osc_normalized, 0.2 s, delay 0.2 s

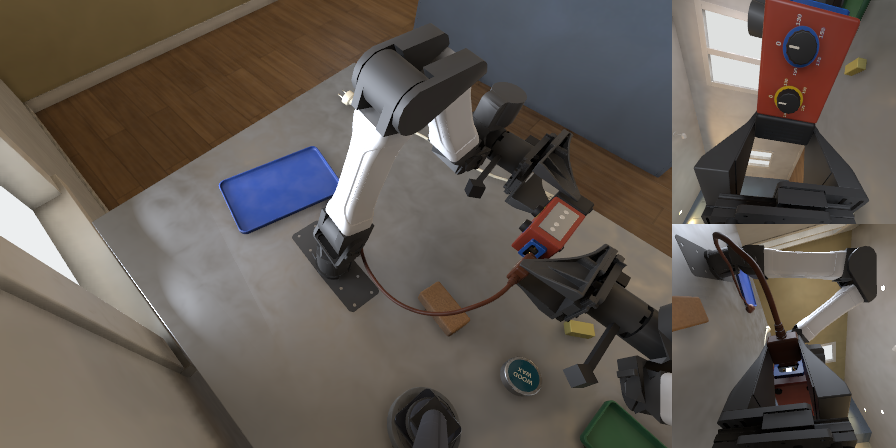R 222 64 157, -16 99 4, 2 -3 100, 35. L 365 101 157, 14 -99 -3, -2 2 -100, 61. Camera -119 55 631, 32 42 -85, 80 -60 0

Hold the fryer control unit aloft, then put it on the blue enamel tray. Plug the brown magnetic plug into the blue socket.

[0.017, 0.006, -0.009, 0.001, 0.007, 0.008, 0.33, -0.002, 0.000, -0.002, 0.000, 0.000, 0.000, -0.36]
